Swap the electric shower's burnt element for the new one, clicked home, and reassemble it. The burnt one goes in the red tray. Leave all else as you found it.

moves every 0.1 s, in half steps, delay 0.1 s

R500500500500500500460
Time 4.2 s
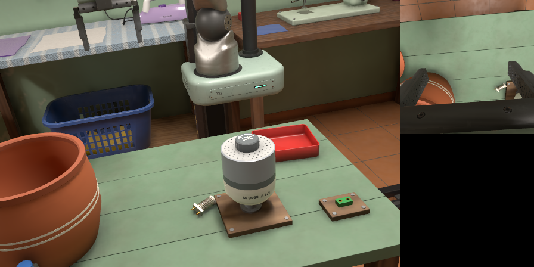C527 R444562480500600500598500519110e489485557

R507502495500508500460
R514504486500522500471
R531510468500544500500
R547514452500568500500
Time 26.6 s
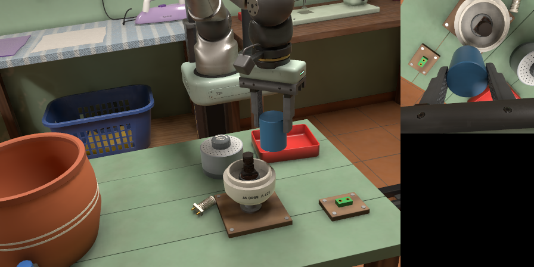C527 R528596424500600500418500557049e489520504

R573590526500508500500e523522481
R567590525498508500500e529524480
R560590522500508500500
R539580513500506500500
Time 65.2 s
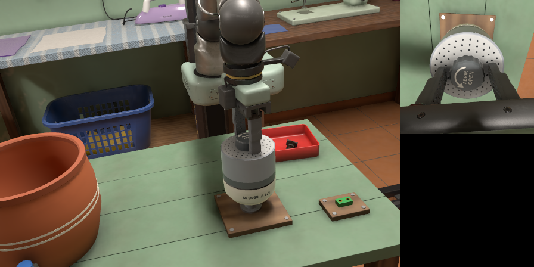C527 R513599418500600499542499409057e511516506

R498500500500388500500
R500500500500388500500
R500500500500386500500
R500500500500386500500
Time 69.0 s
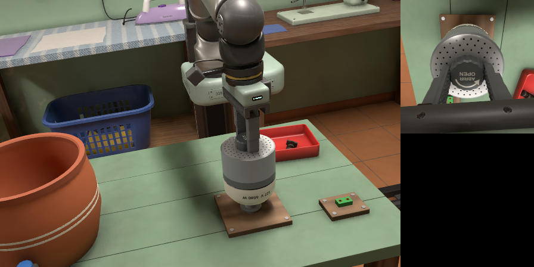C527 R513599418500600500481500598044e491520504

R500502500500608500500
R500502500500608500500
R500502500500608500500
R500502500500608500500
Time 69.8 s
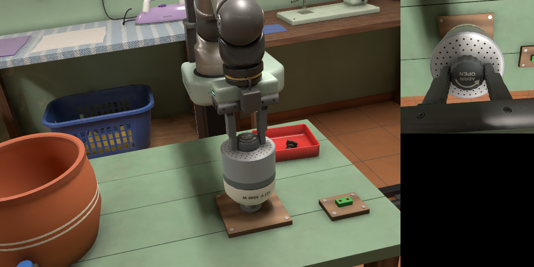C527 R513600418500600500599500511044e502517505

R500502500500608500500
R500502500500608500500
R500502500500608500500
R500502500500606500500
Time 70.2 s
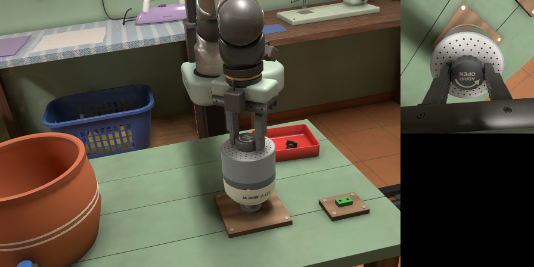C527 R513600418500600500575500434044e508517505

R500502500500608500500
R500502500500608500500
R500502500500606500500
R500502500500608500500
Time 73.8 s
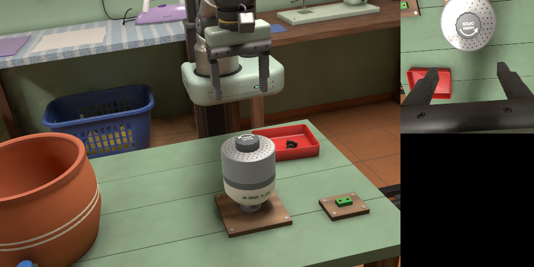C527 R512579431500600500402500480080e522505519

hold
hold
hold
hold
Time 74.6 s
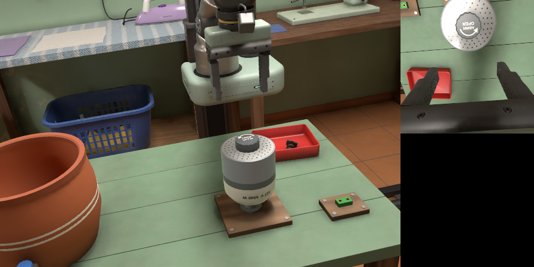C527 R512579431500600500402500480080e522505519

done
